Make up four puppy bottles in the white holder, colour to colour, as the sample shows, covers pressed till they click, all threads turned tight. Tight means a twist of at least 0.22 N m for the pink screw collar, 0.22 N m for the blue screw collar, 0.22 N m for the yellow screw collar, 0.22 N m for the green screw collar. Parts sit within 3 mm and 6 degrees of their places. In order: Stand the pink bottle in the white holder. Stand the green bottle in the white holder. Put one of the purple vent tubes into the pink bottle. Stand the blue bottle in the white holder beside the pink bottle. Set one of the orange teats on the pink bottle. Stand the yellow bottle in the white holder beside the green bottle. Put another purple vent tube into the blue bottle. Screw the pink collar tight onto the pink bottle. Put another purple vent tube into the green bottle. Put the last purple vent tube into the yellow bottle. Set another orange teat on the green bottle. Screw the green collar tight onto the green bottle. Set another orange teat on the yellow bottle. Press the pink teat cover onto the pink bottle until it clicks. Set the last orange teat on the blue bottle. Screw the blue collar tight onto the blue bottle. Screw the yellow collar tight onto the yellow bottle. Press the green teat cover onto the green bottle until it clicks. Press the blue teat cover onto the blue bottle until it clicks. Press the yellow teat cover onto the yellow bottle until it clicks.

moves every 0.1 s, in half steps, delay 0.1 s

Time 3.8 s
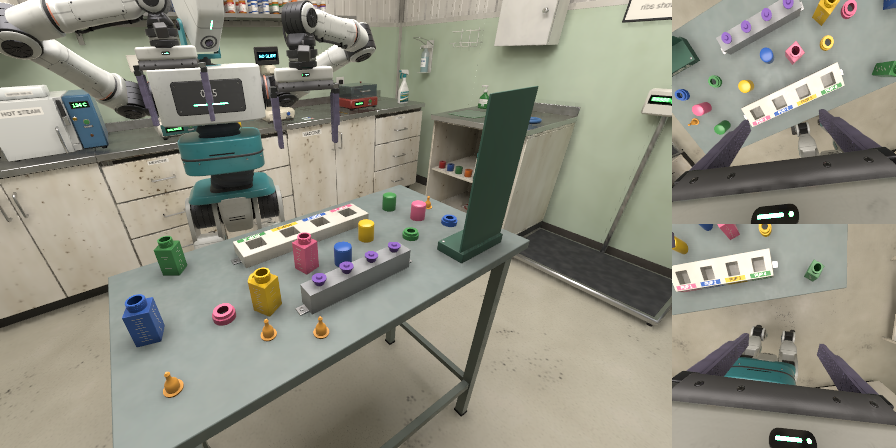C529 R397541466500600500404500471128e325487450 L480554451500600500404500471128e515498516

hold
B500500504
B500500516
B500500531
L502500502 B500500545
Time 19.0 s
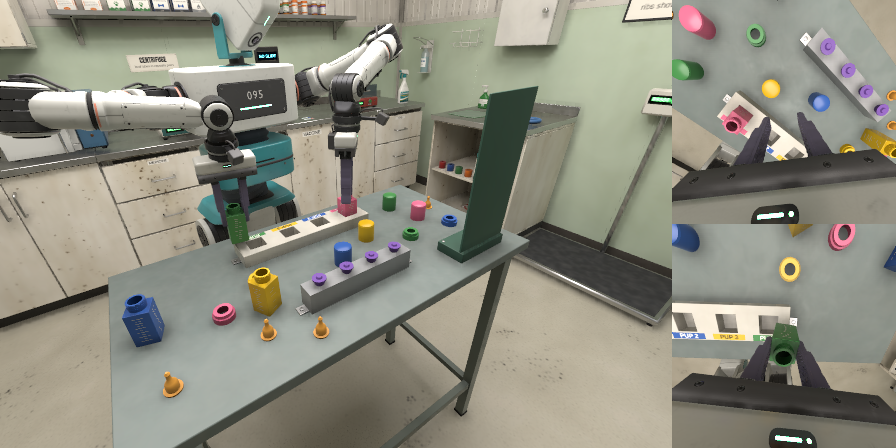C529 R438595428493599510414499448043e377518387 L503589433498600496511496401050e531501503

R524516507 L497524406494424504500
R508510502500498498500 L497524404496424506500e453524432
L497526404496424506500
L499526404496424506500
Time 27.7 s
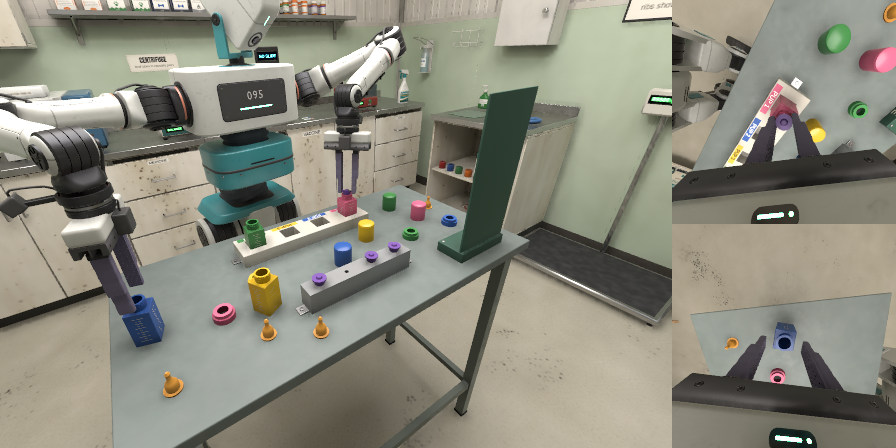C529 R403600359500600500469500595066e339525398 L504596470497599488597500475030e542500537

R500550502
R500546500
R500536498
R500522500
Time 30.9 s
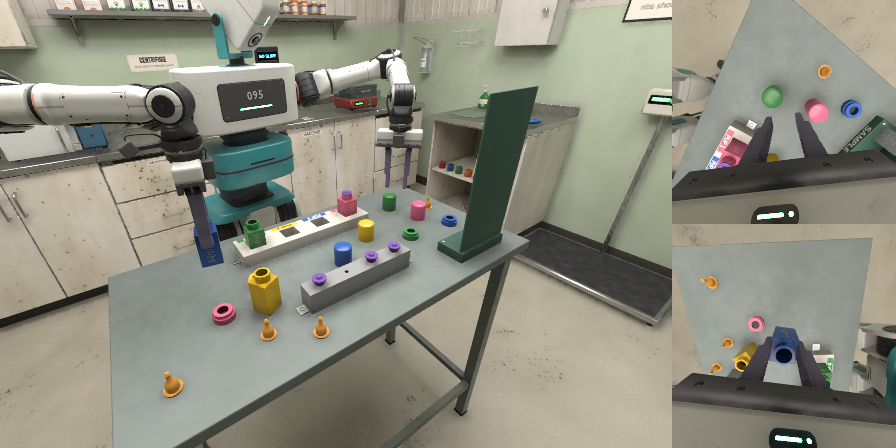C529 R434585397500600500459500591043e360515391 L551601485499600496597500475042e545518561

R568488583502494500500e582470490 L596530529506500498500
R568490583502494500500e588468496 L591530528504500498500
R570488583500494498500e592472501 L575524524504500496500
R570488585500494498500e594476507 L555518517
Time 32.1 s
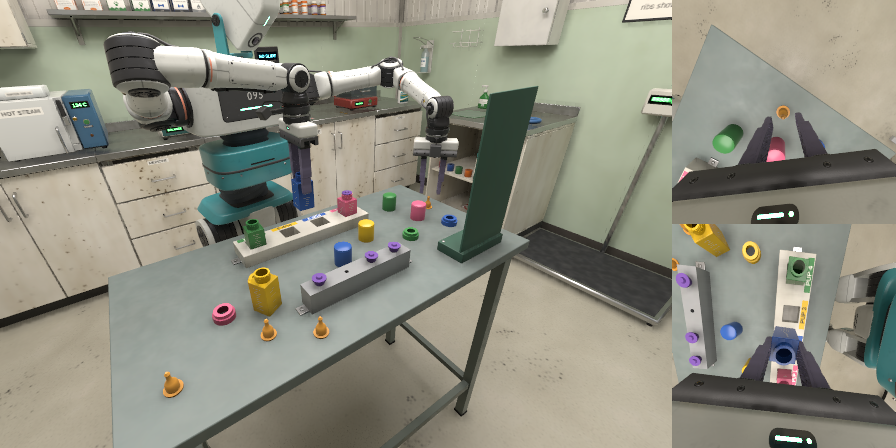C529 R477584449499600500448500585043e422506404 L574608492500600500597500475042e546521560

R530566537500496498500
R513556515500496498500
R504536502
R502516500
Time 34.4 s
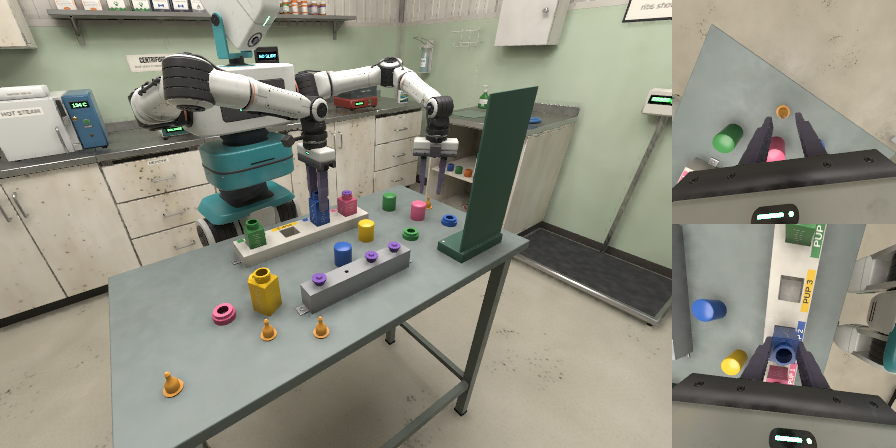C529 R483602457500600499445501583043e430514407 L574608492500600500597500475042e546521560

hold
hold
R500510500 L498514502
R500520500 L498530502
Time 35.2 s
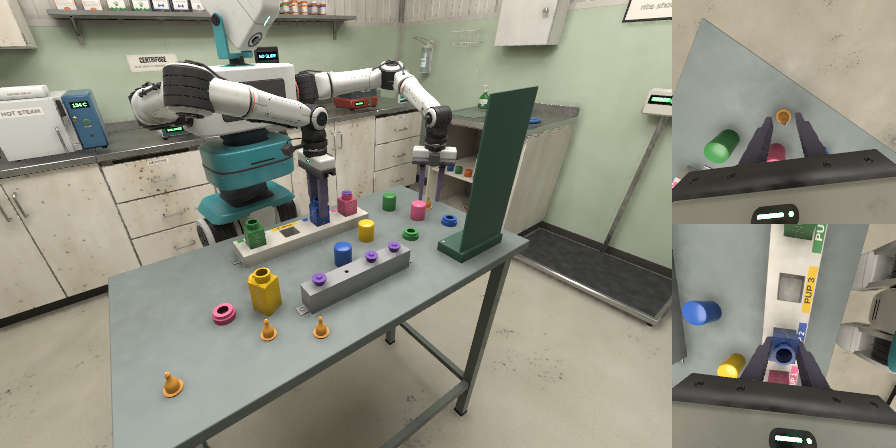C529 R483607456500600499447501585043e431516407 L573617492500600500597500475042e547524558

R500502500 L500518502e502514498
R500502500500506500500 L500506502e500506502
hold
L500500500
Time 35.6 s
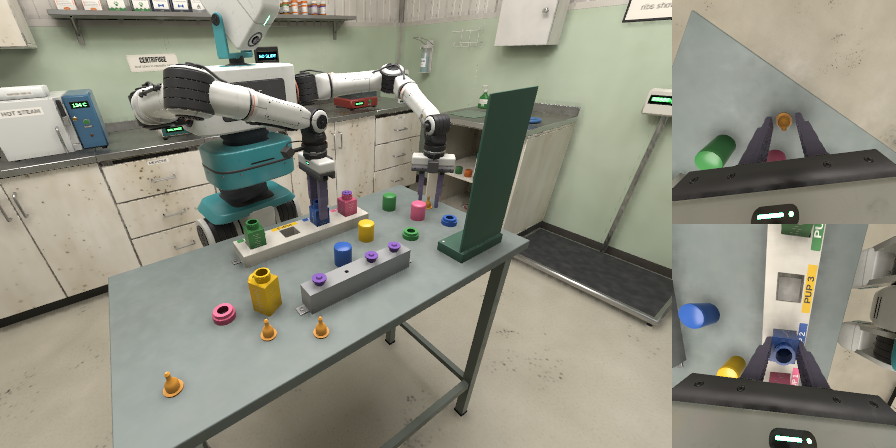C529 R483607456500600500448500586043e431517407 L573620492500600500597500475042e547526558

hold
R500502500500506500523 L500500500500500500474
hold
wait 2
R500500500
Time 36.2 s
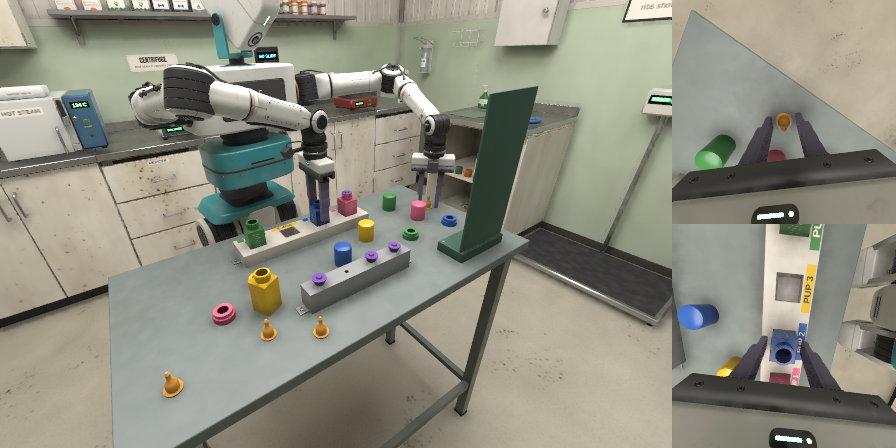C529 R483608456500600500450500587066e431517407 L573620493500600500597500475042e547526558

hold
hold
hold
hold
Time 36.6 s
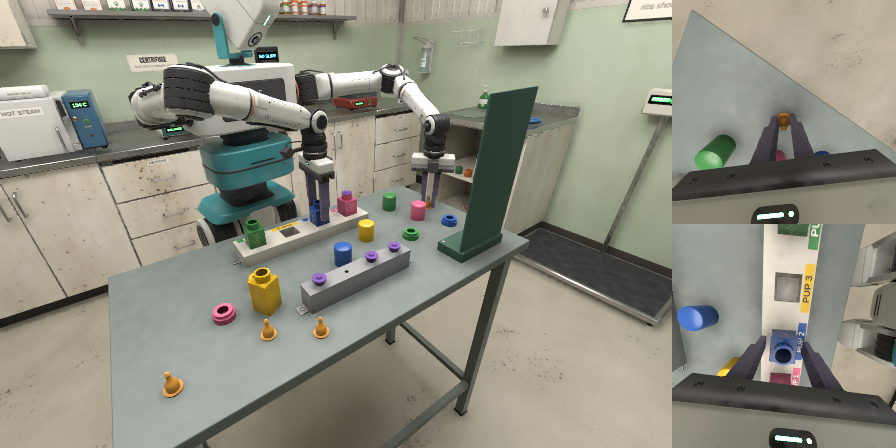C529 R483608456500600500451500587066e431517407 L573620492500600500597500475021e547526558

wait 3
R500470500 L490472496
R500438500 L476444493
R498416494500496500500 L451434484
R493412484500492502500 L427440478
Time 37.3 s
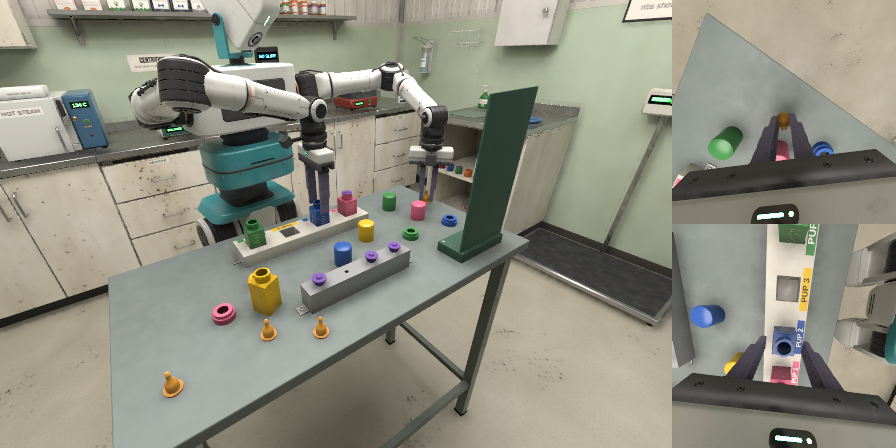C529 R483594455501600500449500586066e428511407 L565609490501600499597499475021e546523560

R486428457500488502500 L410450470
R476452429500484500500 L404458469
R472476411500482500500 L402464467e501474478
R469496403500482502500 L402466469
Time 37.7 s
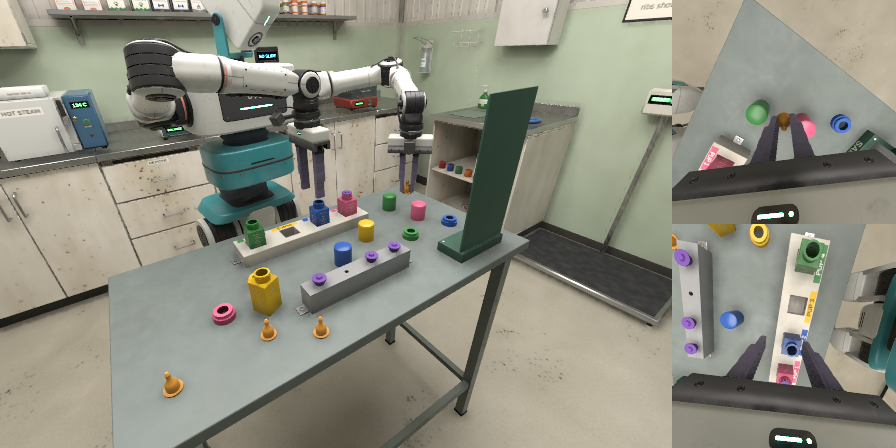C529 R478584439500600500439500579066e417507400 L545600483501600500597499475021e546519558

R469508401500482502500e436510465 L404466469
R469514403498484500500 L402466469
R469516403498484500500 L402466469
R469518403500482500500 L402466469
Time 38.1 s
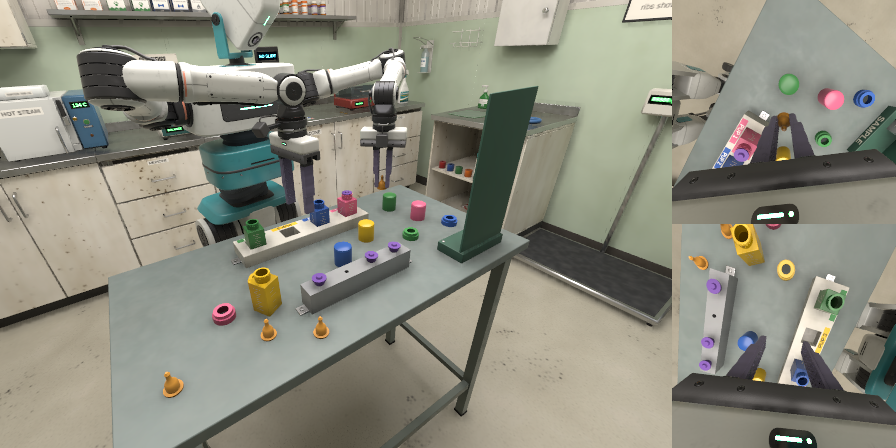C529 R472587421500600500431500572066e403511392 L526594477501600500597499475021e547513548

R471518403500482500500 L402472469
R469518403498482500500 L406480471e489468432
R469518403498482500500 L427498478
R469518405498482500500 L451514484
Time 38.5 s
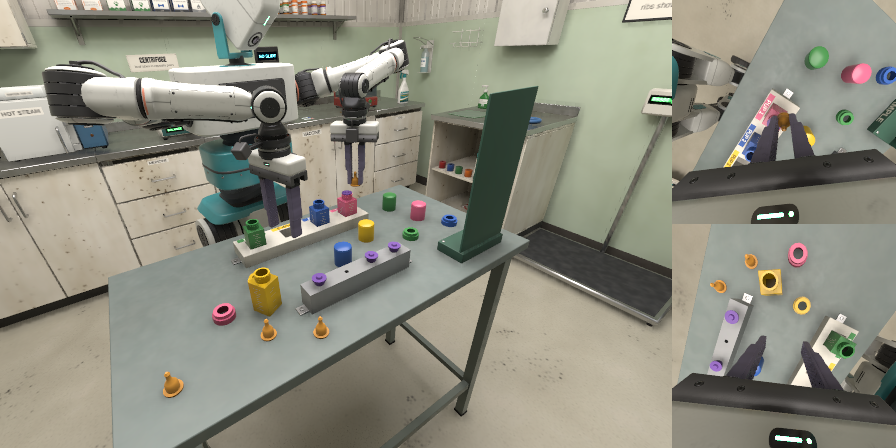C529 R464591397500600500420500560066e391516389 L506590471501600500597499475021e545507534

R469518405498482500500 L478516491
R471516407500484500500 L494510498
R476512425500486500500 L500504500
R485508449498490500500
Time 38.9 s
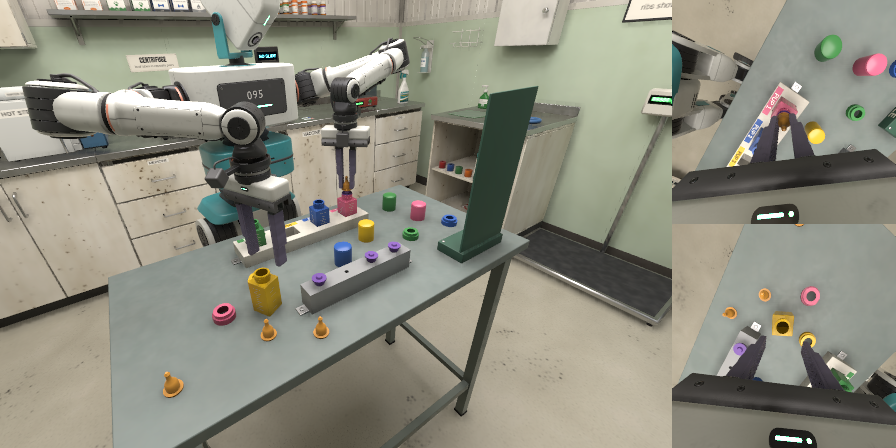C529 R459594381500600501414500552066e385520387 L504592470500600500597500475021e544508531

R493504472
hold
hold
hold
hold
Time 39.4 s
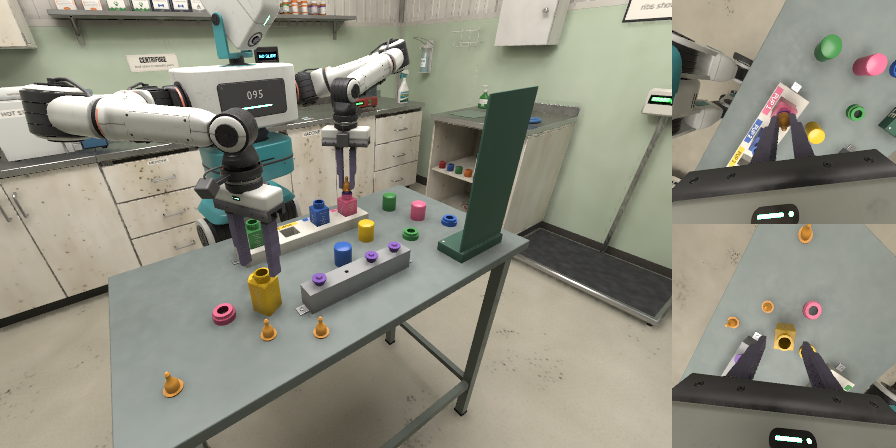C529 R458595377500600500414500550066e384520387 L504592470500600500597500475021e544508531

R500500500500498500500
R502500502
hold
hold
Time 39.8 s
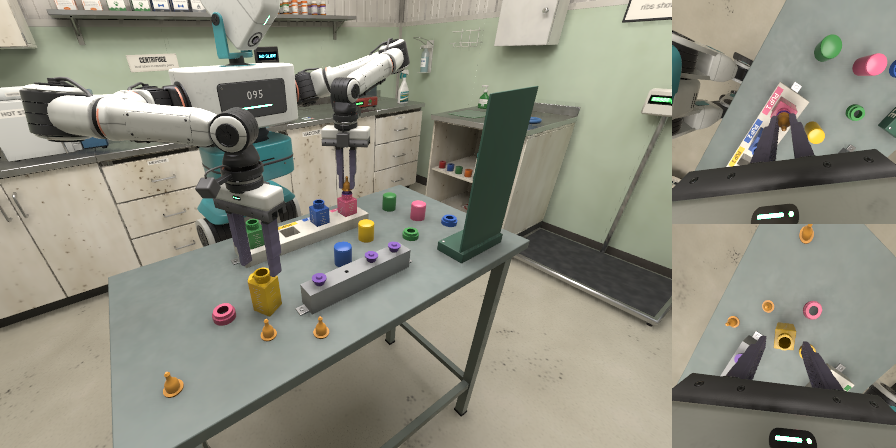C529 R458595377500600500413500549066e384520387 L504592470500600500597500475021e544508531

hold
R498516502500498500500 L500502500
R498532504500494500500e502504500 L500506502
R498546504 L500510502
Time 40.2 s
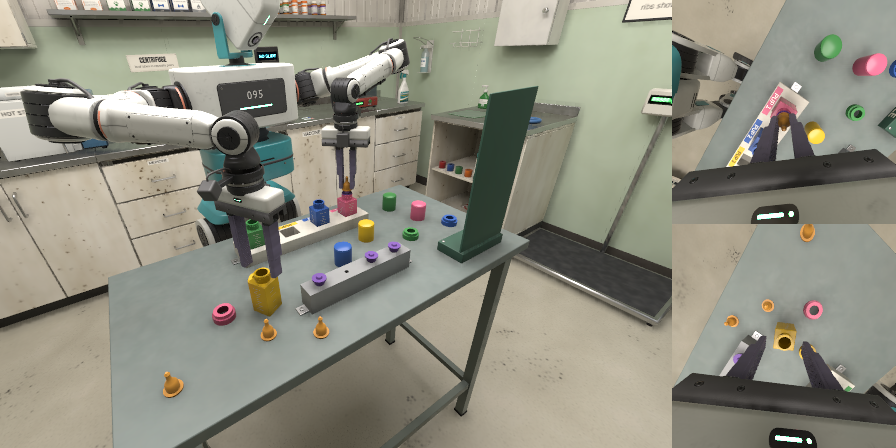C529 R458598378500600500412500548066e384521387 L504593470500600500597500475021e544508531

R500548502 L500510500
R500546500 L500508500
R500538500 L500506500
R500522500
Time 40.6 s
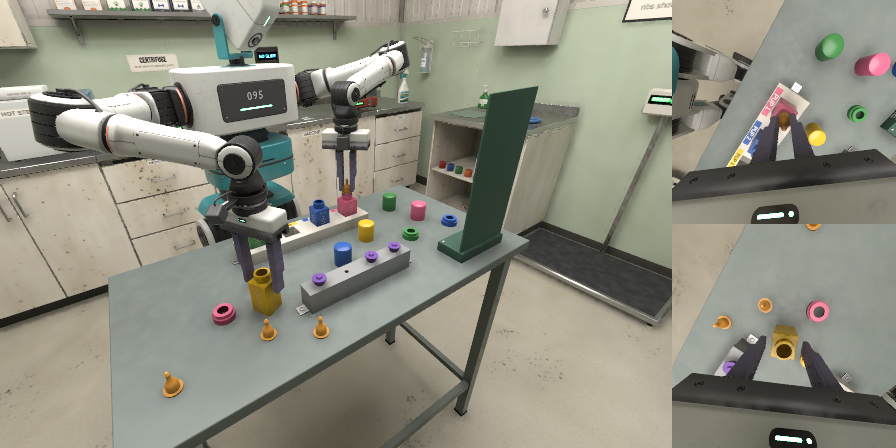C529 R458608378500600500412500547066e385525387 L504594470500600500597500475021e545509531

hold
hold
R500500500500500500460 L500500500500500500521
R500500500500500500460
R500500500500500500460
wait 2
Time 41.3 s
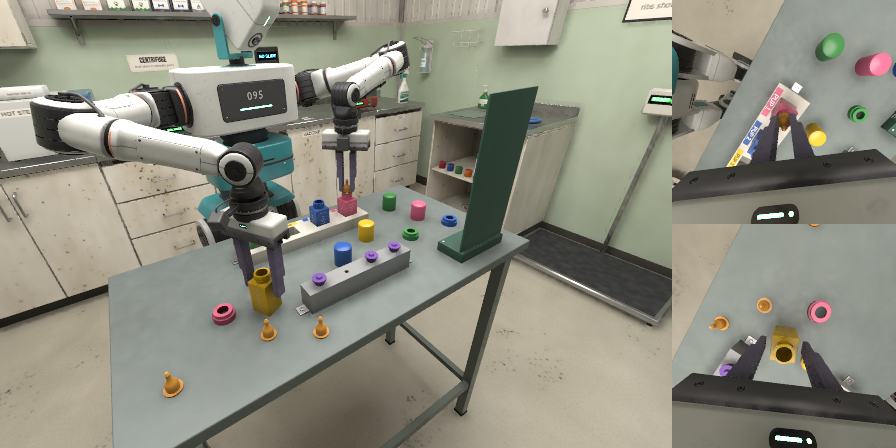C529 R458609378500600500412500547058e385525387 L504594470500600500597500475029e545509531

R500500500500500500460
R500500500500500500490
R500500500500500500490
R500500500500500500490
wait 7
R498500498
hold
hold
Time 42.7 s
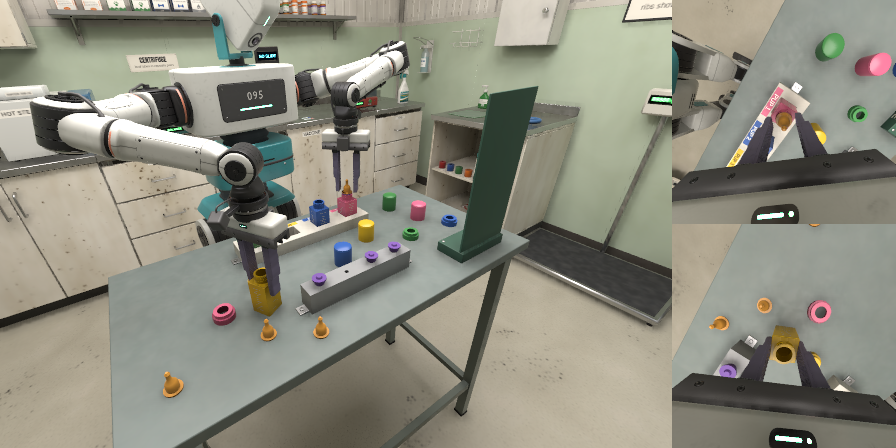C529 R458609378500600500412500547043e385525387 L504594470500600500597500475042e545509531

hold
R501476512500504500500 L500466500
R501452526500510500500 L500434498500502500508
R505450558500514500500 L507420482500510500500e488464501
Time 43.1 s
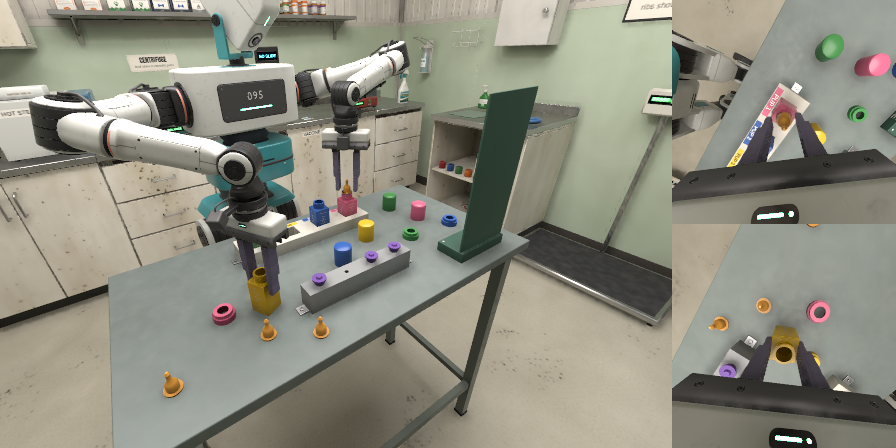C529 R458604380500600500414500550043e384523387 L504587470500600500597500474042e544507532

R506462586500518500500 L518428459500520500500
R507476600500522502500 L529460433500526500500
R507486604502522502500 L538496412500528500500
R509490604502522500500 L541524404500528500500
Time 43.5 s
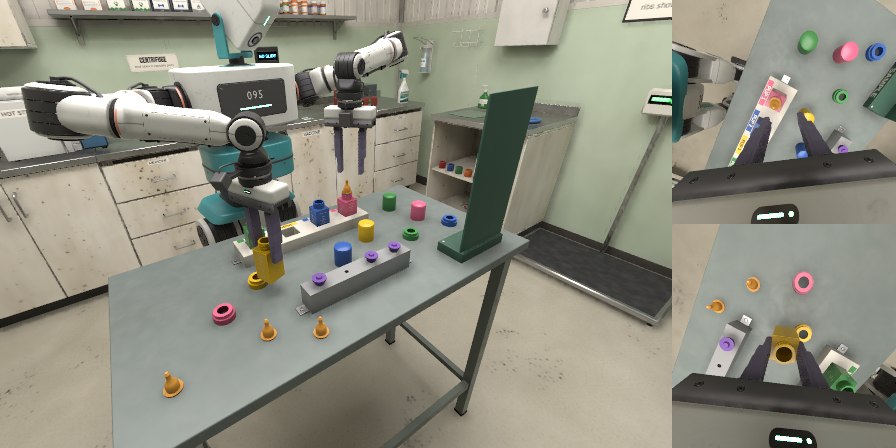C529 R459598398500600499421500561043e387519388 L509578459500600500592500460050e542504524

R509492604502522500500 L541536404500528500500
R507492606502522500500e541482510 L541544406500528500500e480528427
R507492606502522500500e547480512 L541548406498528500500
R507494604502522500500e555482515 L539548406498528498500
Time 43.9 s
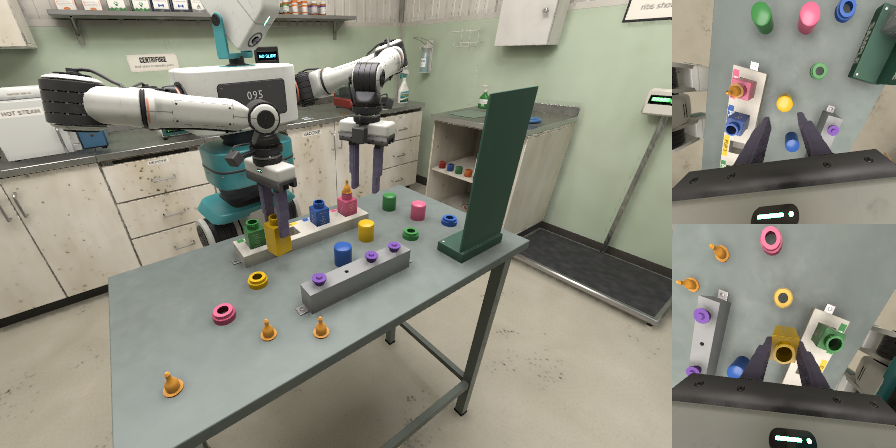C529 R461596421500600499432500573043e396515390 L518585439499600501581501442050e537511508

R507496600502522500500 L540550408498528498500
R504502582502518500500 L542550408498528498500
R503508558502514500500 L540548410496526498500
R501508530 L532540426496522498500
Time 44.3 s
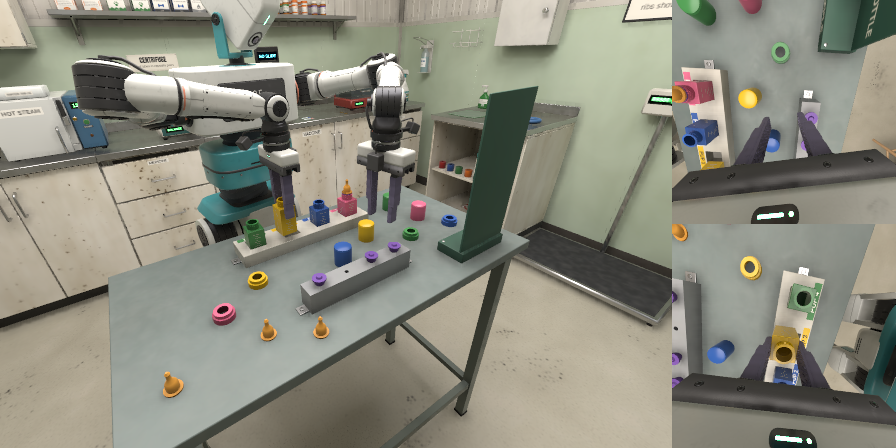C529 R462597441500600500444500583043e407513393 L527597416499600501566501425050e528521490

R500506510 L525530445498516498500
R500504500 L515516469
hold
L502502498498502498500
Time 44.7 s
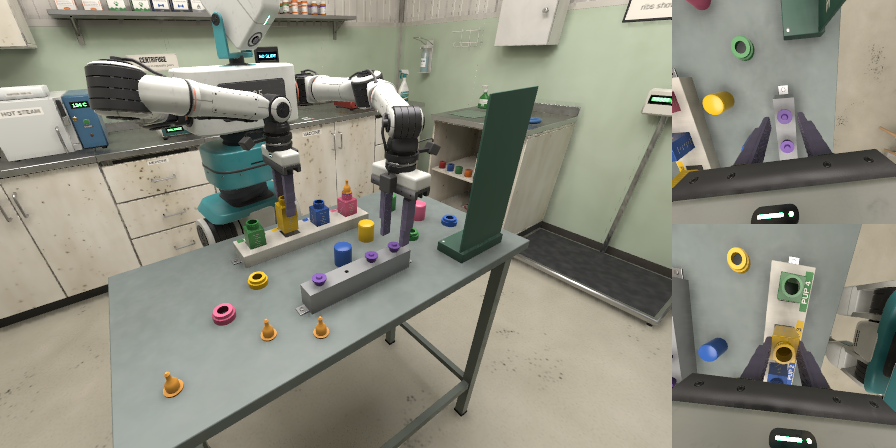C529 R462598442500600501445499583043e407513393 L530601409499600501560501420050e520526483

R502500500 L502500500
hold
hold
hold
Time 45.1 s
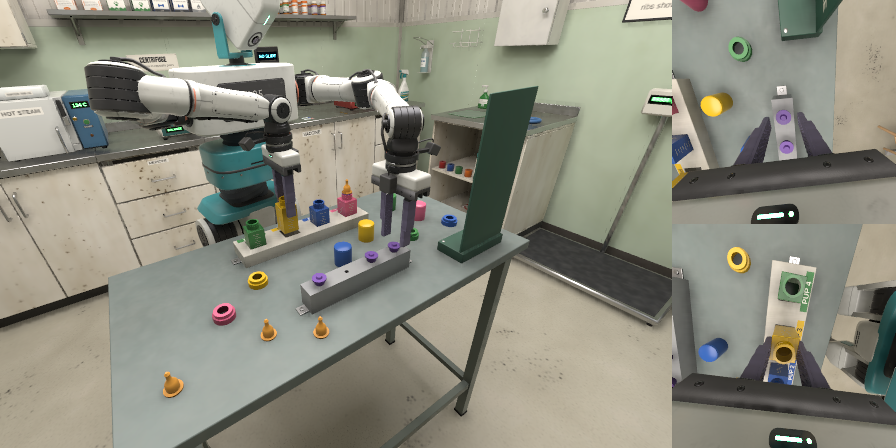C529 R462598442500600500445500583043e407514393 L531601409500600500559500419050e521526483

R502504502486500503500
R504510502476500505500
R504510504480500503500
R502508504490500500500
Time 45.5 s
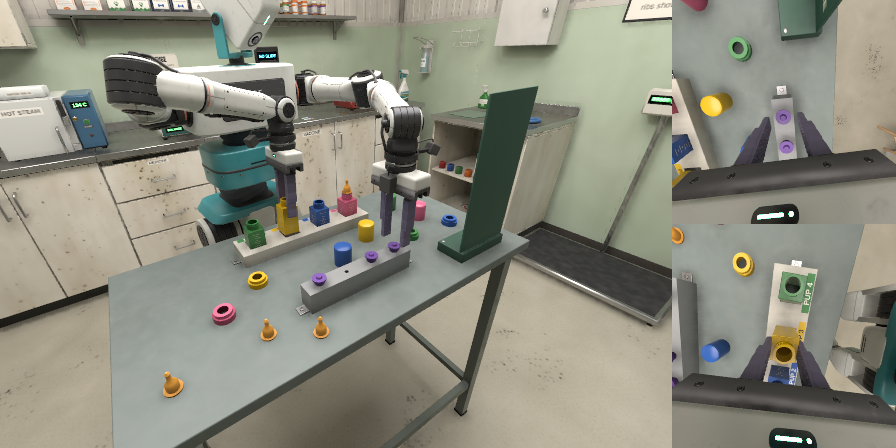C529 R463599443498599488445508583043e415511398 L531601409500600500559500419050e521526483

R500504508
R503502512
R502502506508500500500
R500506496516500497500
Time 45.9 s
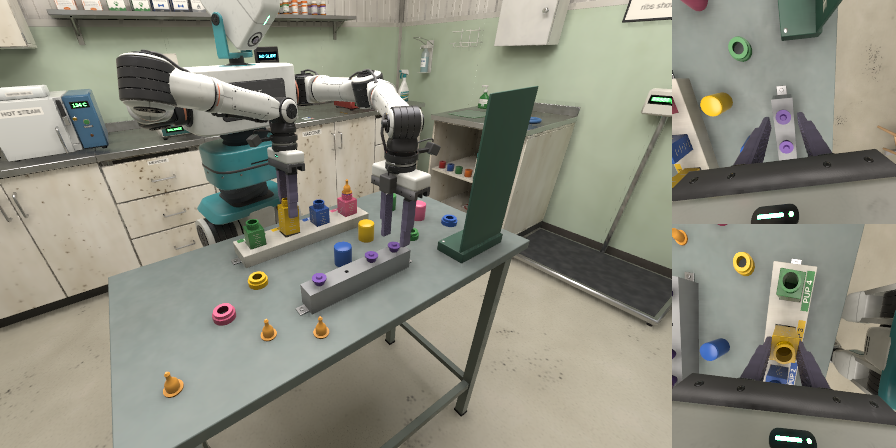C529 R463600444497599489445508583043e417512398 L531601409500600500559500419050e521526483

R500508492520500495500
R500510492516500495500
R500506496508500498500
hold
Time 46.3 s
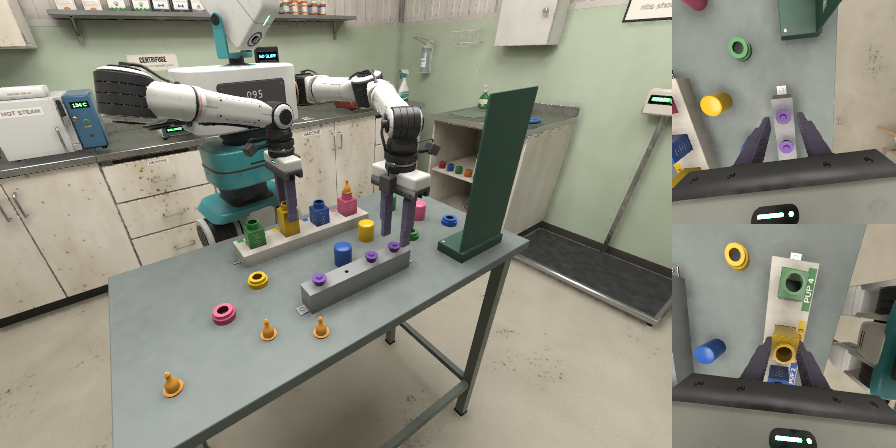C529 R463602443500600500445500583043e409516394 L531601409500600500559500419050e521526483

hold
R500510500 L500512502
R500520500 L498522502
R500524498500502500500 L500526502
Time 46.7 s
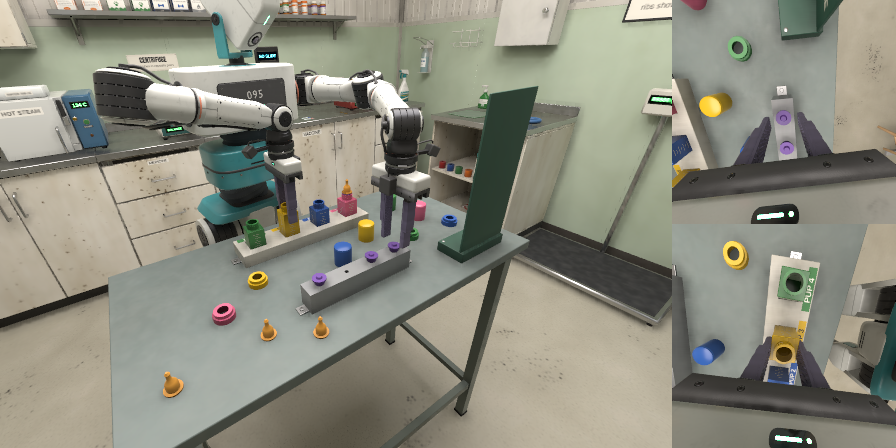C529 R463604443500600500445500583043e410517393 L531603409500600500559500419050e521527483

R500522498500506500500 L502522502
R500516498500510500500 L502512500
R500510498500510500500 L500504500
hold
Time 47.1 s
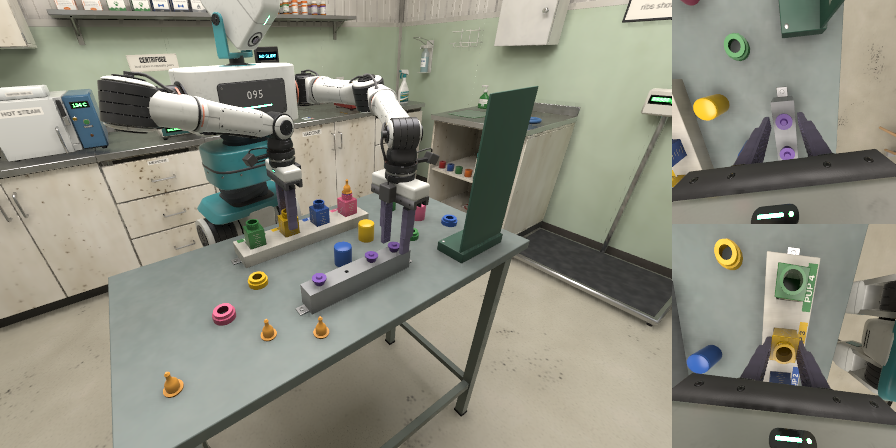C529 R463607443500600500448500586043e410519393 L531606410500600500559500419050e521529483

hold
hold
R502502498500506500523 L500500500500500500476
hold
hold
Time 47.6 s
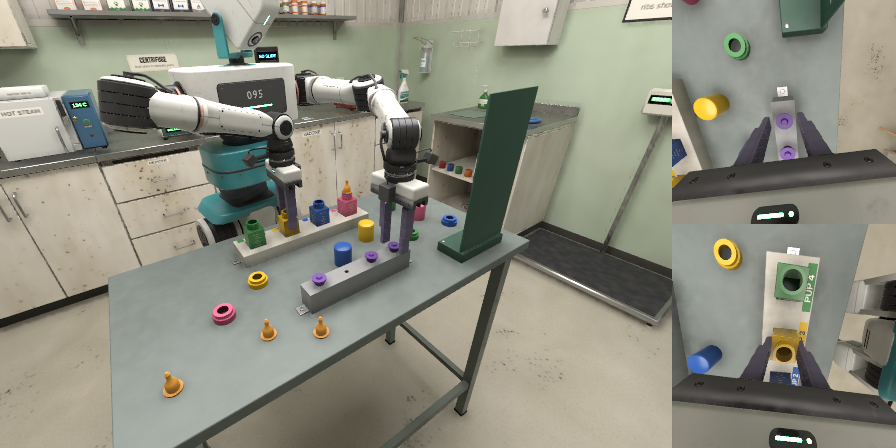C529 R463607442500600500449500586053e410519393 L530606410500600500559500420050e521529483

R500502500
L500500500
hold
hold
hold
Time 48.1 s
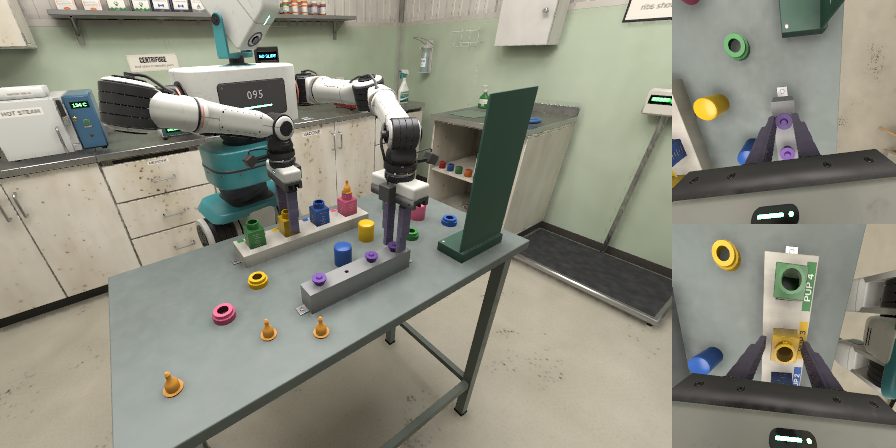C529 R463608443500600500451500587066e410519393 L531606410500600500559500420030e521529483

R500470500 L500470500
R500438498500498500500 L500440500
R498416494500484500500e478450503 L498416502
R493412484500468500500e470454501 L490412508
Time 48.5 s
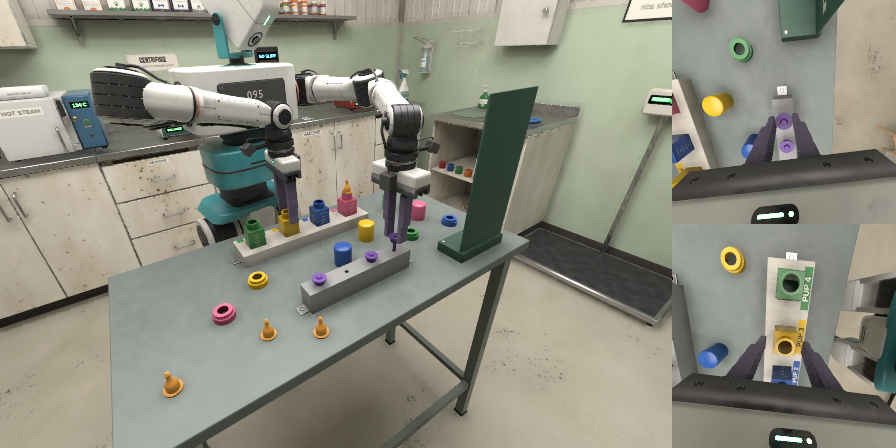C529 R463596442500600500446500584066e407513394 L530595410500600500559500420030e522523484

R484430459500456500500 L471422527
R475458431500446502500 L450440548
R468488413500440502500 L437458563
R465512408500438500500 L431472569
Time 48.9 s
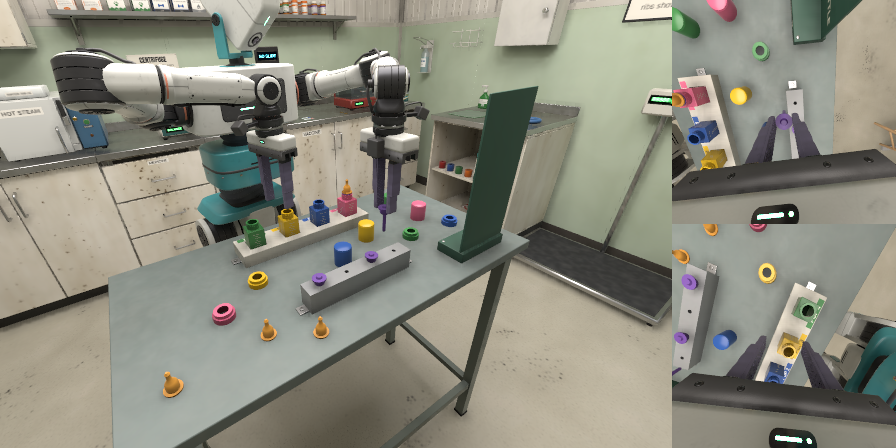C529 R458586429500600500419500558066e394511390 L521581419501600499559499419030e529513494

R465528408500438500500 L429480572e526466549
R466534410498438502500 L427484572
R468536411498438500500 L427486572
R468538411498438500500 L427488572
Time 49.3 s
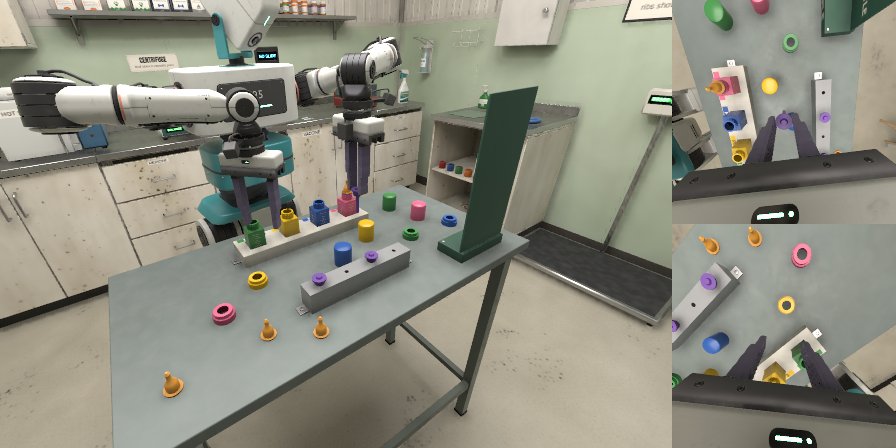C529 R451593409500600501401500515066e378519387 L506577434500600499559499419030e534506504

R468540411498438500500e452520500 L425488572
R468540411498438500500e460516502 L425492572
R468538411498438500500 L427504572
R468540411498438500500 L433520565
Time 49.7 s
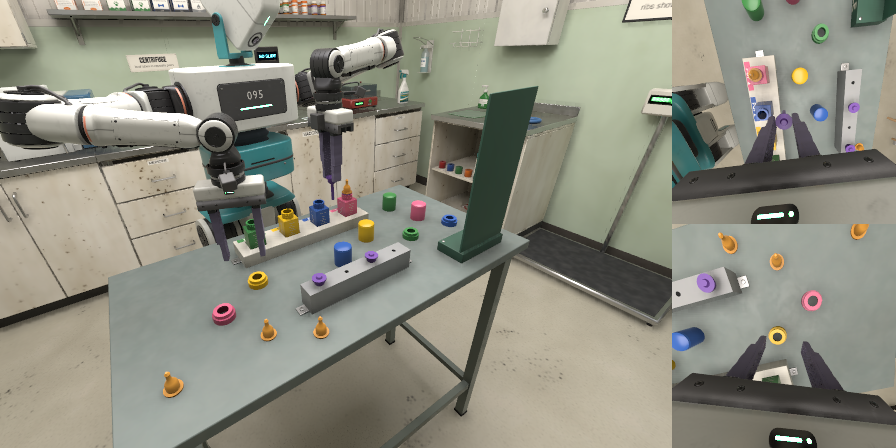C529 R443601389500600500405500470066e369524387 L490576450500600499559499420030e535502510

R470542415500438500500 L452546544
R472544419498440500500 L475568523e501520488
R477542437498450500500 L490568508
R486534461498464500500 L498554502500500500500
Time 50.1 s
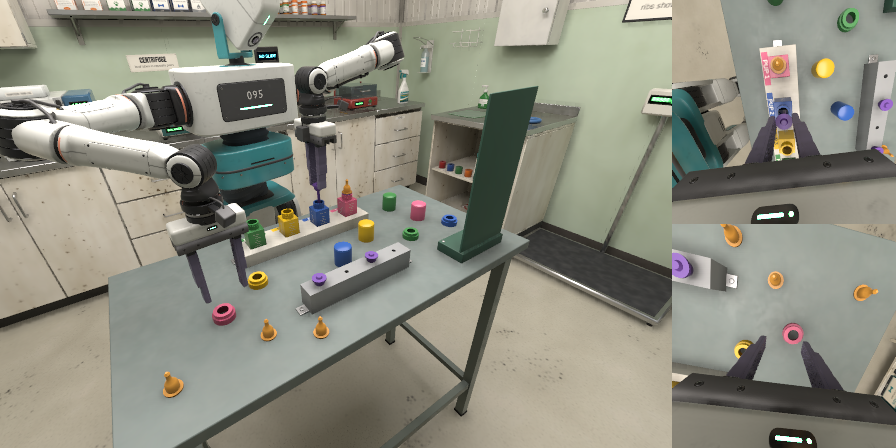C529 R437611373500600501426500433066e365529388 L483588456500600500559500420030e535505508

R493520482498482500500 L500532500
L500514500
L500504500
hold
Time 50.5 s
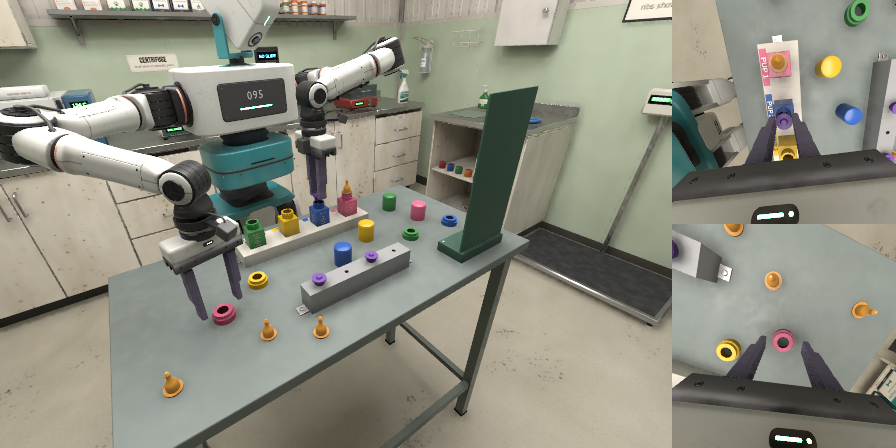C529 R436613371500600500431500427066e365530388 L483592456500600500559500420030e536507507

hold
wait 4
L500504502
L500508502
L500516500
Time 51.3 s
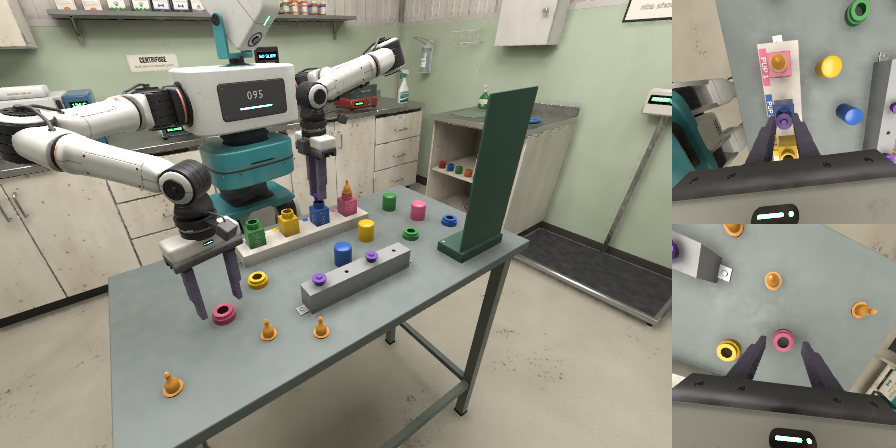C529 R436613371500600500431500427066e365530388 L483593456500600500559500420030e536508507

L500520500
L500516500
L500508500
hold
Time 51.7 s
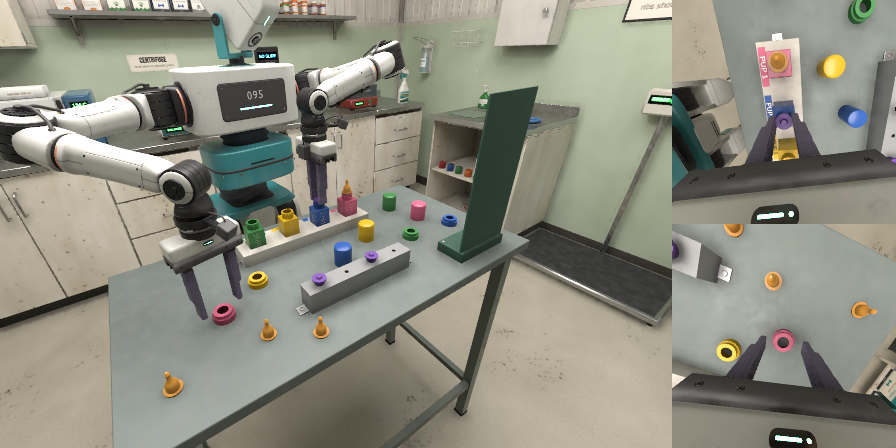C529 R436613371500600500431500427066e365530388 L483596456500600500559500420030e536509506

hold
R500516502
R500530502
R500536502
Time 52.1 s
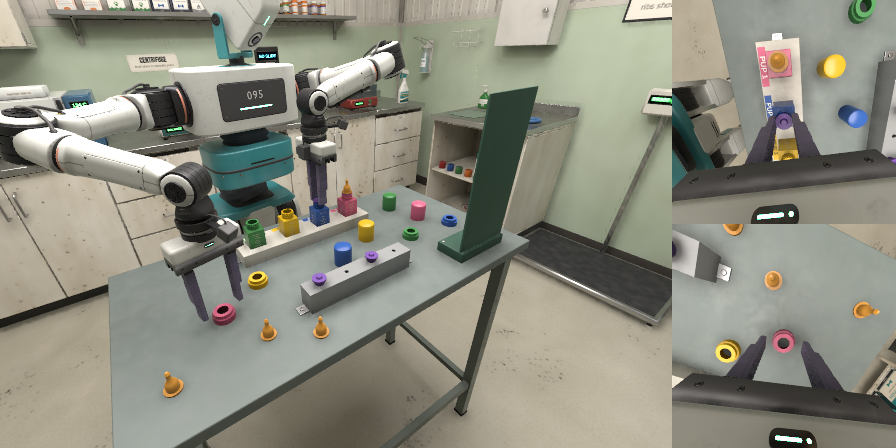C529 R436617371500600500431500427066e366531388 L483596456500600500559500420030e536509506

R500530500
R500518500
R500508500
hold
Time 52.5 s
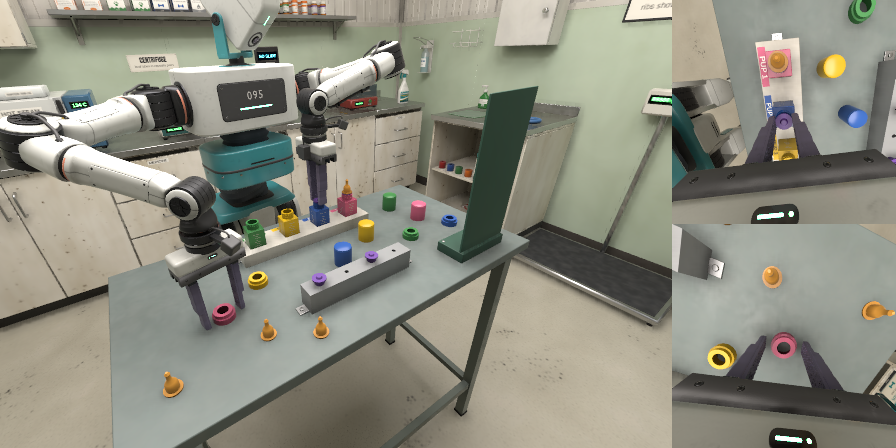C529 R437621371500600500431500427066e366532388 L483596456500600500559500420030e536509506

hold
R500500500500498500460 L500500500500500500520
R500500500500498500460
R500500500500500500460
hold
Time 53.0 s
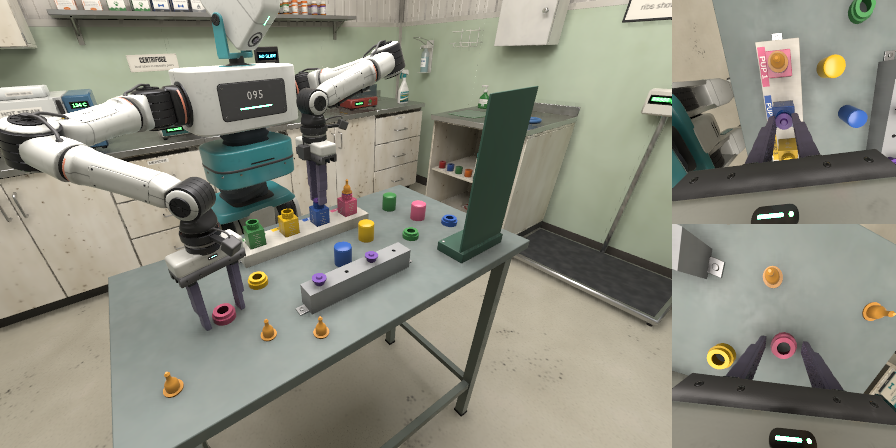C529 R436621371500600500432500427066e366533388 L483596456500600500559500420030e536509506

R500498500500500500460
R500498500500500500460
R502500500500500500490
R500500500500500500490
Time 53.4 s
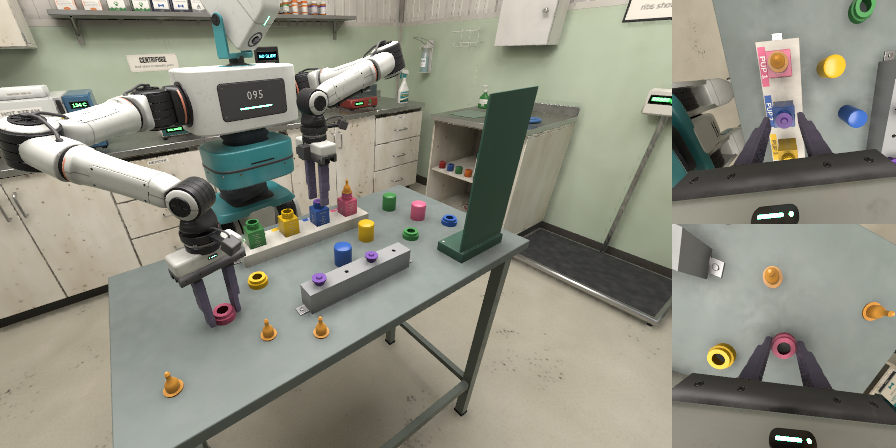C529 R437621371500600500432500427046e366532388 L483596456500600500559500420050e536509506

R500500500500500500490
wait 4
R507472512500494500500 L504472502500496500500
R517444525500488500500e504474500 L512442505500492500500e498488510
R532436546500484500500e516470497 L537430512500488500500e512468547
